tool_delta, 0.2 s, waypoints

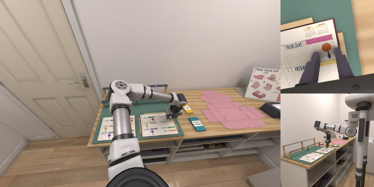R 232 600 450, -2 98 19, 100 0 9, 29. Base. Camera 1477, 0 63 78, 100 0 0

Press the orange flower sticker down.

R512483505503489500500 B500500500
